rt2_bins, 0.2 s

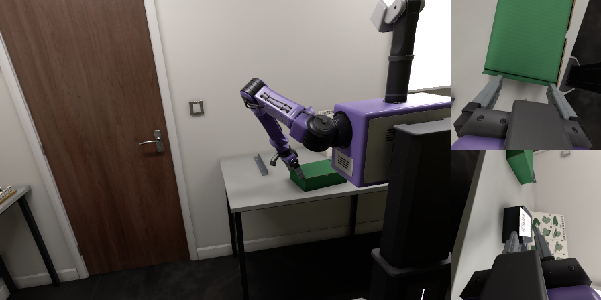R 362 -395 103, 73 63 -26, 20 17 97, 34. L 451 168 83, 4 -42 -91, -99 -13 1, 94. Base. Camera -716 643 695, 93 -10 -35, -14 -98 -10

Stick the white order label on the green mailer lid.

0 139 139 122 128 128 130 164 128 128 128 128 128 128 0 128 128 128
